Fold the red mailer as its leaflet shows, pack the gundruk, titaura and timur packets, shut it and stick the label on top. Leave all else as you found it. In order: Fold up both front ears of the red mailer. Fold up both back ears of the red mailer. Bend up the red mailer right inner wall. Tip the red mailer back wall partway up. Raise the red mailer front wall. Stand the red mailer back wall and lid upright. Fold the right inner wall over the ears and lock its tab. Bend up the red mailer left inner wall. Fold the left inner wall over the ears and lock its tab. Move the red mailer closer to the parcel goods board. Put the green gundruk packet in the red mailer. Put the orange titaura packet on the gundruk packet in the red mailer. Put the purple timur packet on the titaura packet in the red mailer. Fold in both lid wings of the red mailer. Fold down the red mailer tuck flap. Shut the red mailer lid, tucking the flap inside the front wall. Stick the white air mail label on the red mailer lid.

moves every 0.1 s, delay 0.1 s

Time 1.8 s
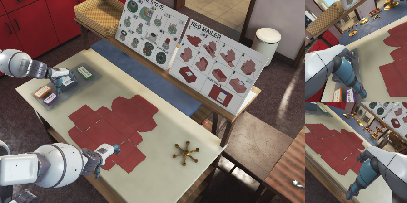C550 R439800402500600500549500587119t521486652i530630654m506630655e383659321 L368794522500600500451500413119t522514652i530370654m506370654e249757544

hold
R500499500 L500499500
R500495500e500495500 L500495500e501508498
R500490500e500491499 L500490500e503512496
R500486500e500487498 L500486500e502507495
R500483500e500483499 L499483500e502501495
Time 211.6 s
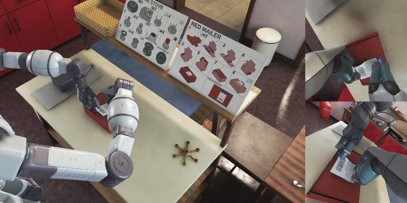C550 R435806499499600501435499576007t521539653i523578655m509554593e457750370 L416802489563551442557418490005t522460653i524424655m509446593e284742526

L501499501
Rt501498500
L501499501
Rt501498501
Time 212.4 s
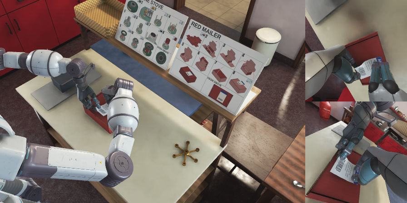C550 R435806499499600501435499576007t521539653i523578655m509554593e457750370 L416801489564551442557418490004t522460653i524425655m509446593e284742526

R497492497t501497501 L501500501502500498500
R491489493t500499500 L501499501
R486495490t499501499 L500500500501500499500
R487503491 L500501500502500498500
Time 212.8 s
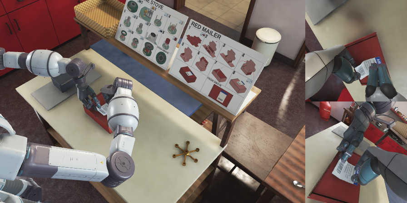C550 R433803497499600501435499576009t522537654i523578655m509554593e459749367 L417801489564551443555417489004t522460653i524425655m509446593e284742526

R491509494 L500502501502500498500i499499500
R496509497 L501501501501500498500
R499508499
R500508500
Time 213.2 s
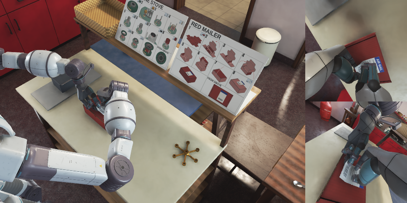C550 R429806495499600501435498576008t521538653i523578655m509554593e458751365 L417801489566550444553416487005t522460653i524423655m509446593e282742526

R500507500
Ri500501500 L499501500
Li500502499
Rt500500501
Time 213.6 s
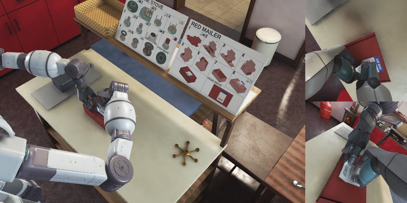C550 R429807495499600501435499576008t522538653i523578655m509554593e457751365 L417801489566550444553416487005t522460653i523423655m509446593e282742526

Li500502500
L500500500501500500500
R500508500 L499500500
L499500500
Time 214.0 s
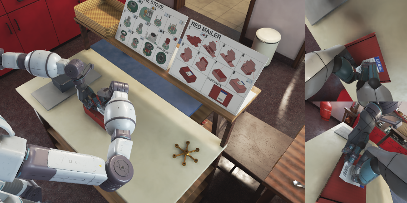C550 R429806495499600501435499576008t522539653i524578655m509554593e458751366 L416801489566550444553416486005t522460653i523424655m509446593e282742526

L498500500
Rt499499500 L498499500i500502499
L498499500
L498499499
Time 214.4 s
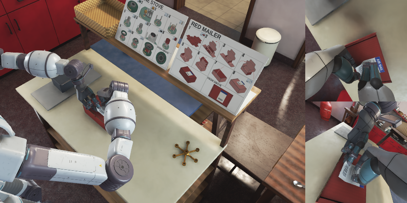C550 R429807495499600500435499576008t522539653i524578655m509554593e458751366 L416802489566550444552416486005t522460653i523423655m509446593e281742526

L497499499
Rt499499501 Li500503499
L498499500
hold
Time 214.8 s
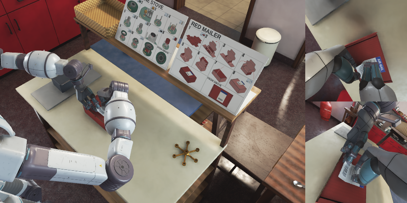C550 R429806495499600501435499576008t522538653i524578655m509554593e458751366 L415801489566550444552416486005t522460653i524423655m509446593e281742526

hold
Li500501500
Rt499498500 Li500499500
R500508500t499498500
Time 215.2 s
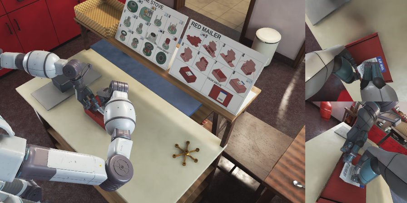C550 R429806495499600500435499576008t521538654i524578655m509554593e458751366 L415801488566550444552416486004t522460653i524425654m509446593e281742526

Li500499500
L501501501
L501501501
hold
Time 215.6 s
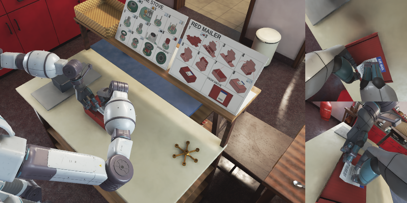C550 R429806495499600501435499576008t521538653i524578655m509554593e457751366 L415801488566550444552416486004t522460653i524425654m509446593e281742526

L501501501
L499501499
R499507499 L490503491501499498500
R498506499 L483506482503498496500
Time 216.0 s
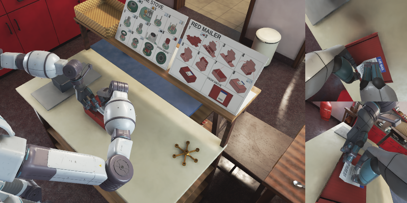C550 R429806495499600501435499576008t521538653i524578655m509554593e457751366 L414801488566550445552416486004t522460653i524424654m509446593e279743525

L488510475507497493500
L498513473509496491500
Rt501500500 L505521479508497492500e496515490
R499506498t502500500 L508526489505497494500e500514490
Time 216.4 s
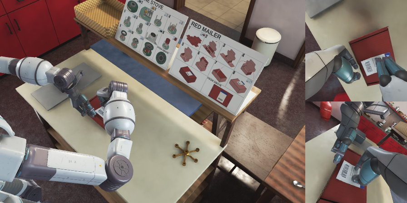C550 R429806495499600501435499576009t519537653i524578655m509554593e457751366 L411806477574548453544413479004t522460653i524424654m509446593e273748521

R494506494t502500500 L508520498502498497500
R487506489t503500500 L506509504
R483506484t504500501
R483506483t505499501
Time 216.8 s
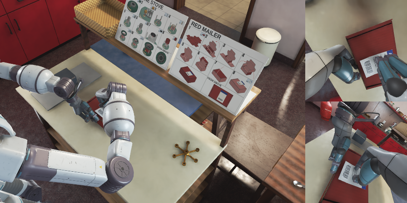C550 R426807492500600501435499576008t519538653i523578655m509554593e457752362 L414813477577547456541411477005t520460653i524424654m509446593e274751520

R484506484 Lt501499500
R486506485 Lt501495499i500503499m500500499
R491506490t504498501 Lm500501496
R496505495
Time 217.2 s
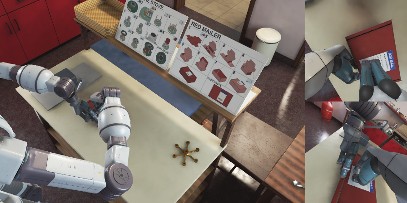C550 R420807485499600501435499576007t520539653i524578655m509554593e457753357 L414813477577547456541412477004t520460653i524425654m509446592e274751520

Lt502496499m500500496
Rt504497501 Lt502496499i500502500m500500496
Lt502495499i501503500m500500496
R499506500499501500500 Lt502494499i501504499m500500496
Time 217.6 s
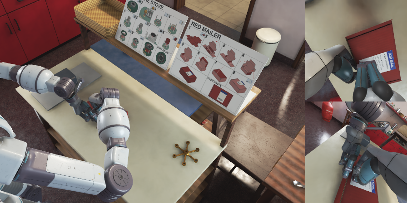C550 R419807485499600501435499576007t522539653i524578655m509554593e457753356 L414813477577547456541412477000t520456652i524428654m509446586e274751520

R500506499498501499500 Lt502496499m500500496
R504506495 Lt501499500i500501500m500500496
R510506493t501498500 Lt501502501i499499501m500499498
R516506500t499499500i500498500 Lt501503501i499498501m500499500
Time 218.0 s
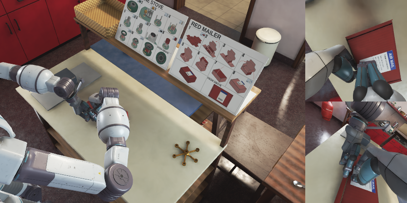C550 R420807484500600500435500576011t525537654i523581655m509554593e458752355 L414813477577547456541412477000t521454652i525429654m509446582e274751520

R520505511t497501500 Lt501503501i499497501m500499503
R521505519499500499500i500497500 Lm500500504
R521505521t496501499e502495520 Lt500505501i499496501m500500506
R519505520t495500499 Lt501506501
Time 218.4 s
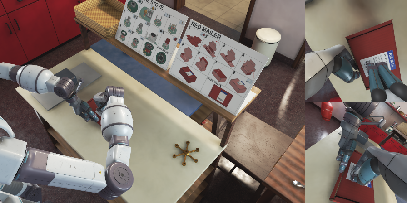C550 R428807490500600499435500576006t524538654i524576654m509554593e458751362 L414813477577547456541412477001t521457653i524426655m509445586e274751520

R514505512t495499499 Li500498500
Rt497499500i499503501 Lm499500503
Lt500501500
R501501500500500500500i498504501 Lt500499500m500500503
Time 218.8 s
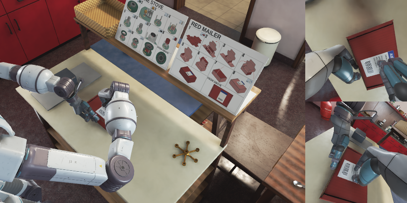C550 R431807493500600500435500576007t520538653i524575654m509554593e458750364 L414813477577547456541412477006t522461654i524424655m509445590e274751520

Rt500500501i498505501 Lm500500502
Rt502500501 Lm500500502
R500501501t502501500i499505501
hold
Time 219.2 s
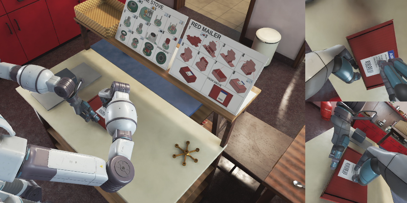C550 R431806493500600500435500576008t521538654i523578655m509554593e458750364 L414813477577547456541412477005t522461654i524424655m508446592e274751520

hold
R502503503i499503500 L500501499
R506505507500500499500i499503500 L500500498i500499500
R512506513 L493488500501502501500t499504500i499496500
